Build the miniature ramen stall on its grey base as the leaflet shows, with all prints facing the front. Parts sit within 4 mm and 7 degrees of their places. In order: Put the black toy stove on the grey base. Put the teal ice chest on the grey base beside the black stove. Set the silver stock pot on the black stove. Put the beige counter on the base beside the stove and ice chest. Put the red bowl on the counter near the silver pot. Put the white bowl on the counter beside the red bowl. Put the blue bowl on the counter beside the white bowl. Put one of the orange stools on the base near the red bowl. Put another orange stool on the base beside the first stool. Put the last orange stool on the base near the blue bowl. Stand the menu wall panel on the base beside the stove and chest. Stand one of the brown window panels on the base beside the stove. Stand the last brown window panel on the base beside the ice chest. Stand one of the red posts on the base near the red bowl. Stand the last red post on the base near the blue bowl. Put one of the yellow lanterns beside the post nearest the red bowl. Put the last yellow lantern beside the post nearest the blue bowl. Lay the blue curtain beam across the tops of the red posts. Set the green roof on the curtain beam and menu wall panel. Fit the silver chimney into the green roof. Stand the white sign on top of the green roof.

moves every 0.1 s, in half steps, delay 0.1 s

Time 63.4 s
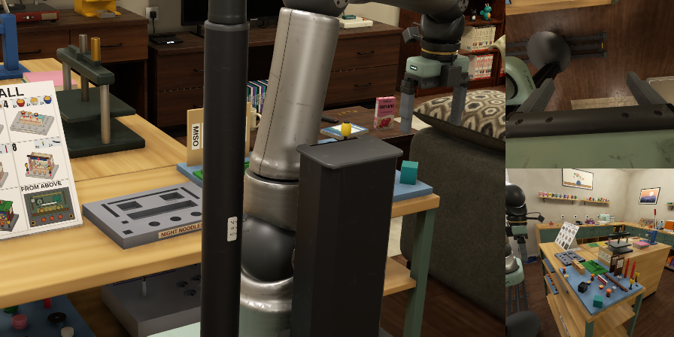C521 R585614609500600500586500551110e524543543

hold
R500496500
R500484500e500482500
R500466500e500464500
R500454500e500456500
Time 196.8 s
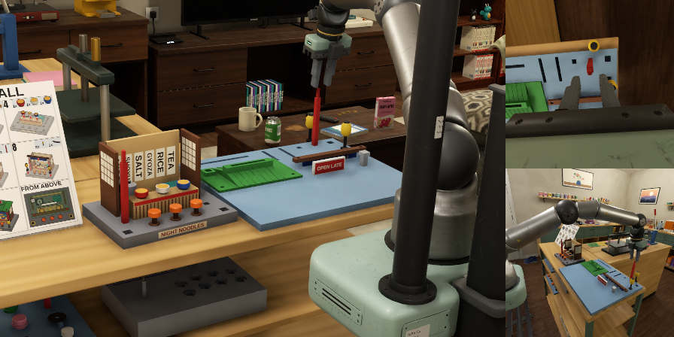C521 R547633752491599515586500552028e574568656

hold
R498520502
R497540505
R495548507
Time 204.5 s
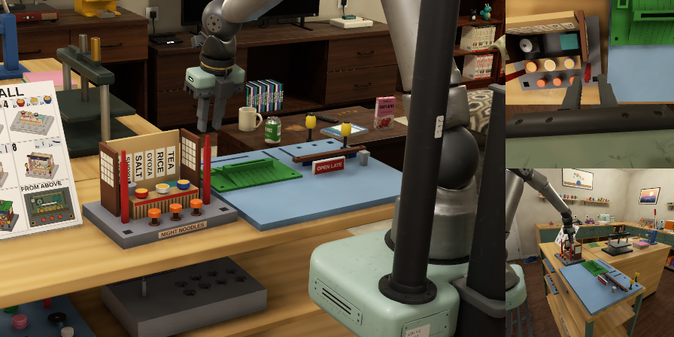C521 R483630650490598515582500558024e557528603

R574500589496484499500
R578508596495482497500
R578510596497480496518
R577512594497478496500
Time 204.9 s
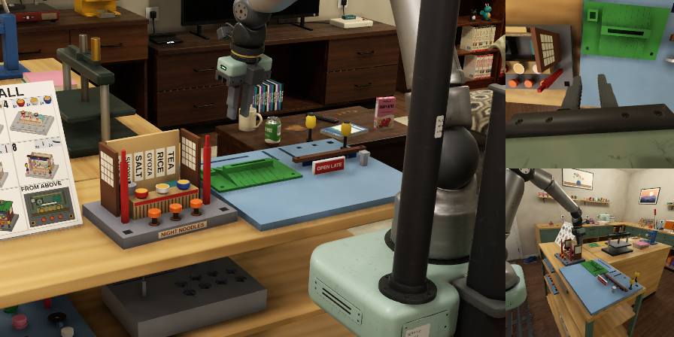C521 R500630671490599510574500568024e565529611

R581514593495478495500
R580516596497476494500
R577516594497476496500e531532564
R579516594497476494500
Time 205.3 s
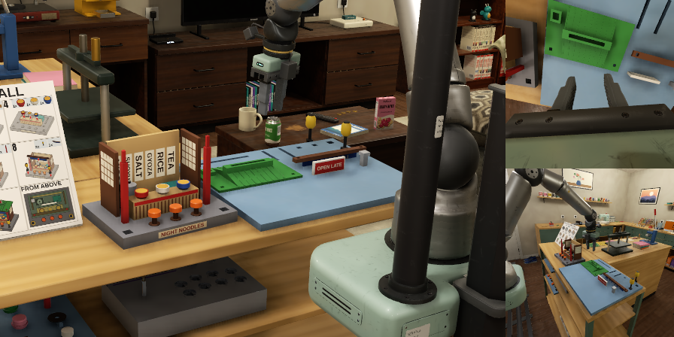C521 R518633692492600506560500580042e571535624

R580516596497476494500
R577516594497476494500
R580514596499476494500
R580516596499478496500
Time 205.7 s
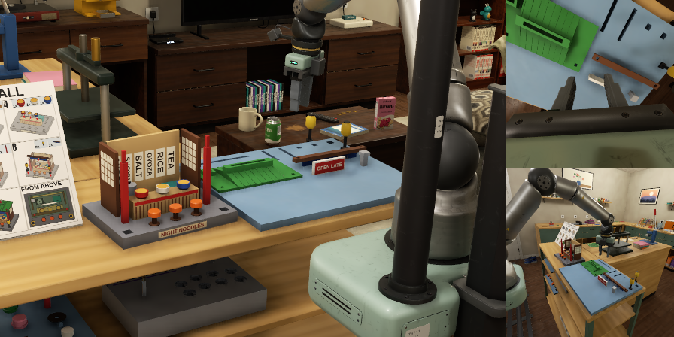C521 R533636710495600502547501588042e575542635

R577520594499480496500
R577526594499482494500
R575530592499482496500
R569540583499486496500
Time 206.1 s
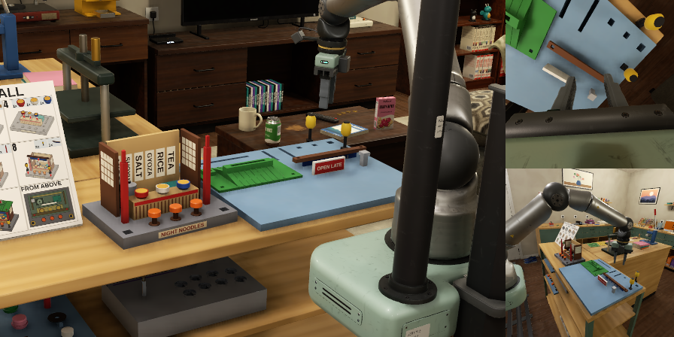C521 R553641734499600500530501595042e581561652

R561548571502492498500
R537548546502496498500
R518542523
R504524510
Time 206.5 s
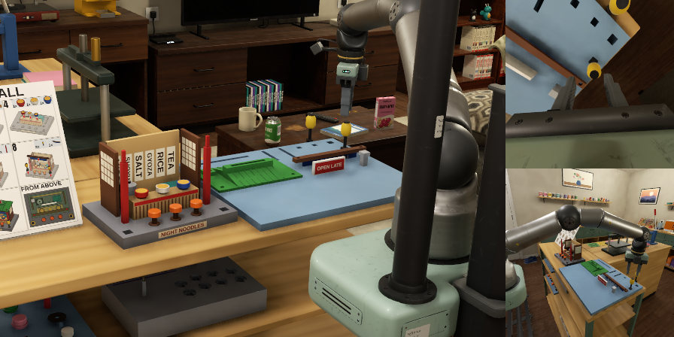C521 R564649746500600499525501597042e583574660

R500508502
hold
hold
R498518500
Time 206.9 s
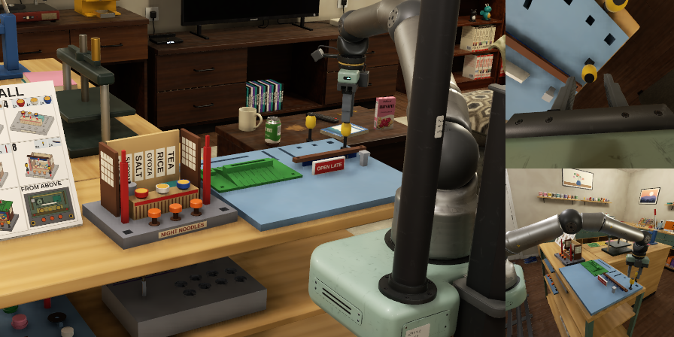C521 R564653747500600500525500597042e582576661

R498538500500498500500
R500546500
R500540500
R500528500
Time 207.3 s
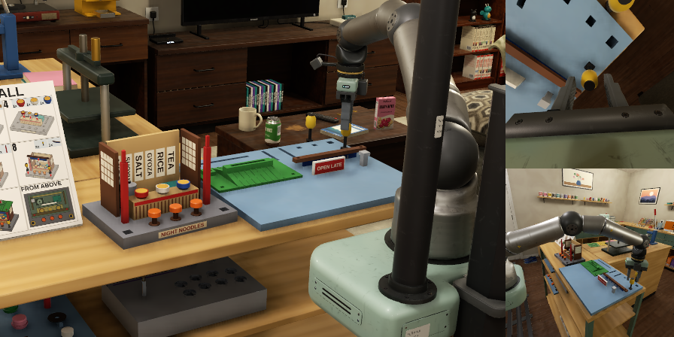C521 R564660747500600500524500597042e582579662

R500514500
R500504500
R500502500
R500502500500500500460
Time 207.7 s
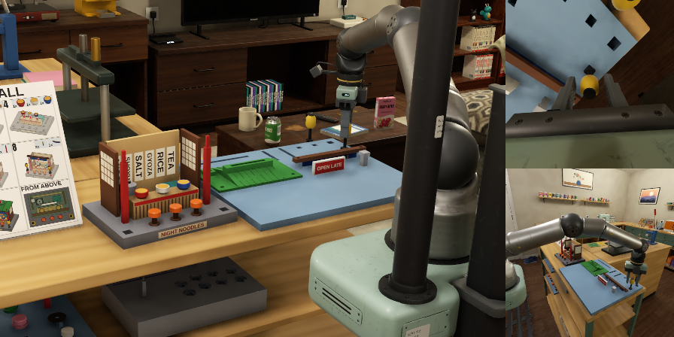C521 R564663747500600500524500597042e582580662

R500500500500500500460
R500500500500500500475
hold
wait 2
R500478500
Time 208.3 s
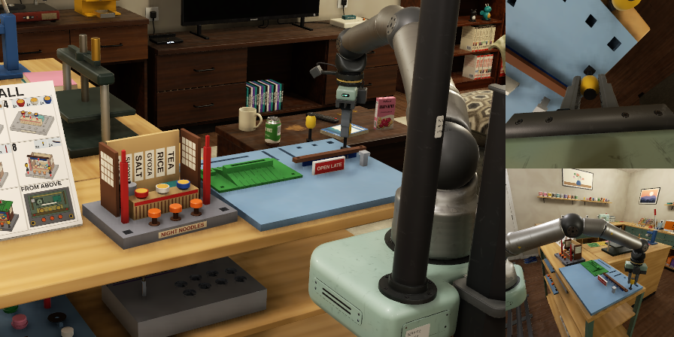C521 R564663747500600500524500597025e582580662

R499456494
R491442473500498502500
R484442446500496500500
R475450415500488500500e516402442
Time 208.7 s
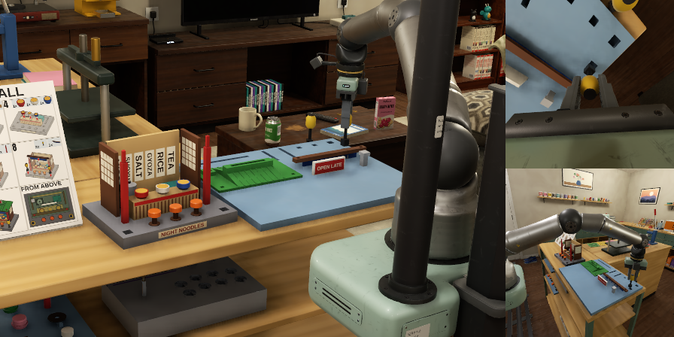C521 R563654743500600500523500597025e583568657

R467462394500480500500
R466474384498476500500
R465482380498474500500
R465488380498470500500
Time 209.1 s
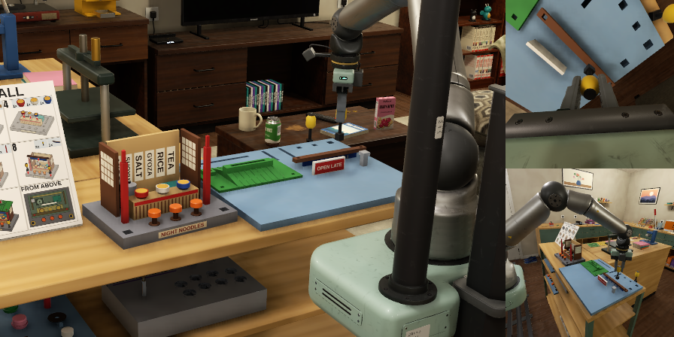C521 R556646720500600501508499600025e586548641

R465492380498468500500
R463494381498468500500
R463494381498466500500
R459492381498464500500
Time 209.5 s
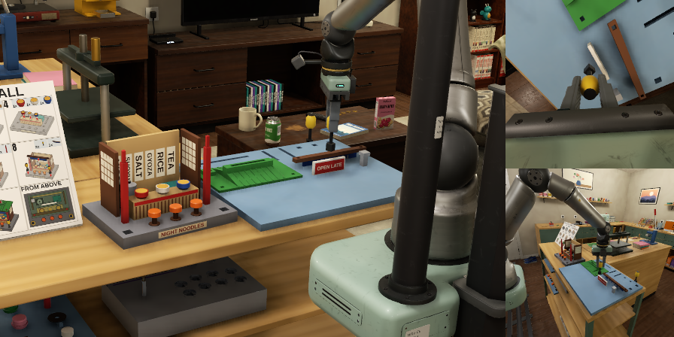C521 R548645694500600500484500599025e585535625

R453494384498464500500
R446494388500464500500
R437492393500462500500
R430492399498462500500
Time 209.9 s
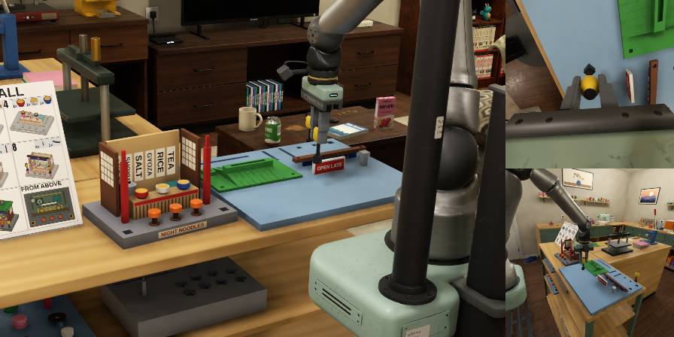C521 R537643668500600501457499590025e581527611

R422494404498462500500
R413494412498462500500
R407492419498462500500e476500500
R402492426500464500500e470506513
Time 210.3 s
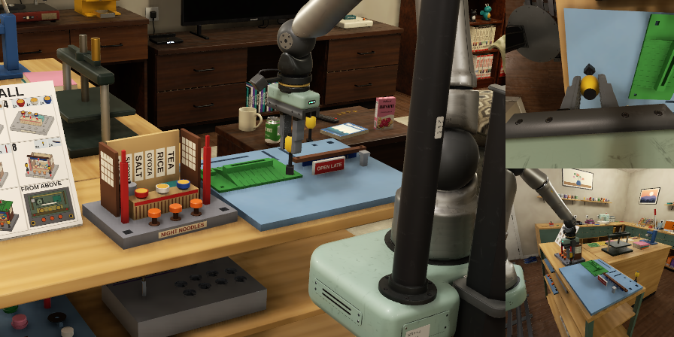C521 R519642648500600500433500574025e575526607

R397494433500464500500e461512521
R390494438498464500500e453520531
R388494442498466502500
R389494444500468502500
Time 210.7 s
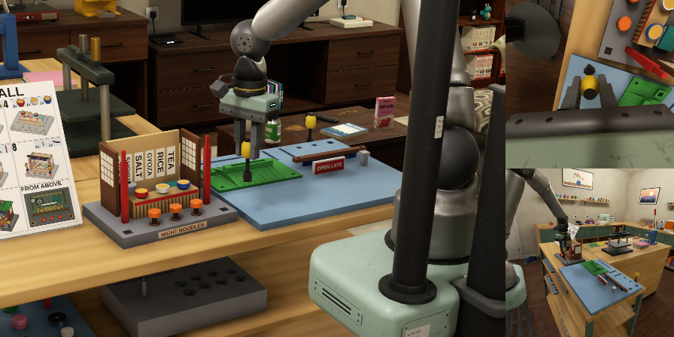C521 R496640633501600500415501553025e565530613

R389496446500468502500
R387498447500470500500
R387504447500474500500
R389514446500476502500
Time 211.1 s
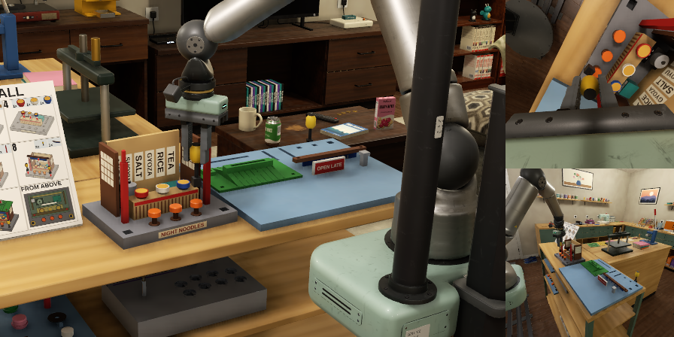C521 R471639621501600500405501532025e547539619

R394526450500478502500
R409546457500484502500
R429562466
R460560481500498502500
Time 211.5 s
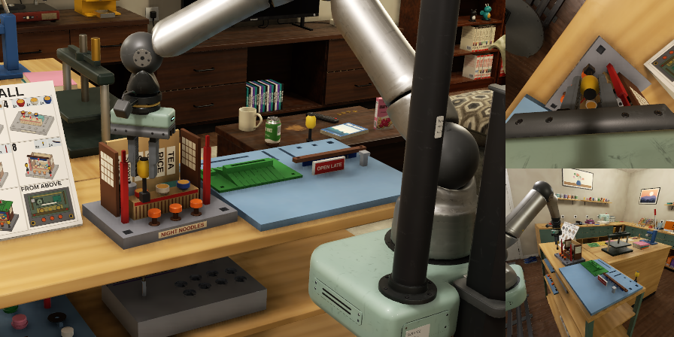C521 R449647611501600500402501518025e529551619

R484548493
R498526498
R500508502
hold
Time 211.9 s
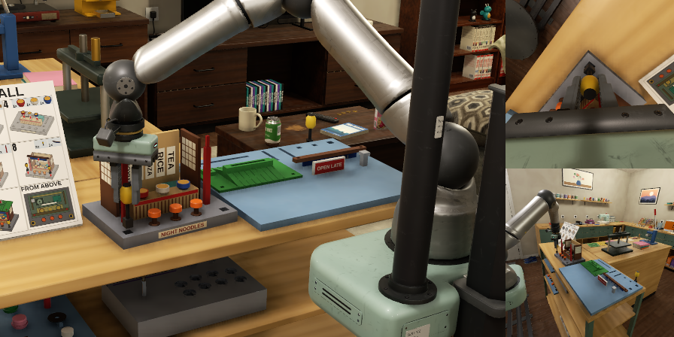C521 R445656609500600500402500518025e525555620

hold
hold
R500500500
R500504500
R500512498
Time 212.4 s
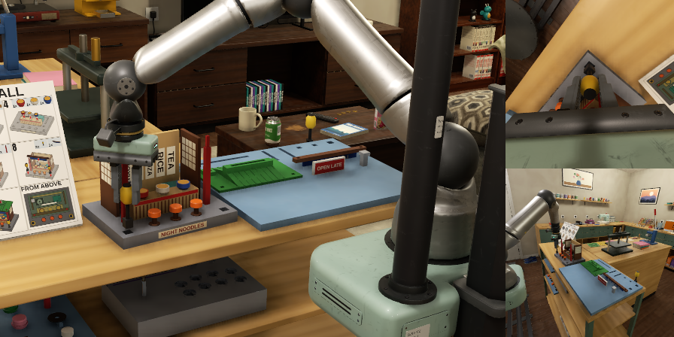C521 R445656609500600500402500518025e525555620

R500514498
R500512500
R498510500
R498508500
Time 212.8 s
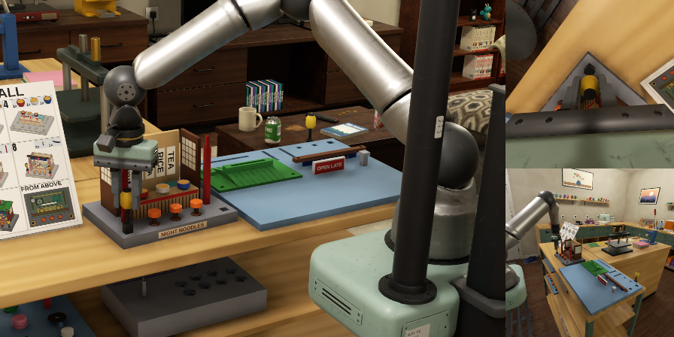C521 R445659609500600500402500518025e524556620

R498506500
R500504498
R500504498
R502504498
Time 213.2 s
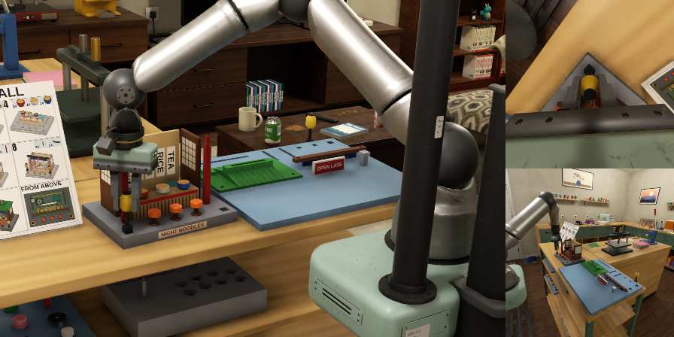C521 R445660609500600500402500518025e524557620

R502510500
R500516500
R500516500
hold
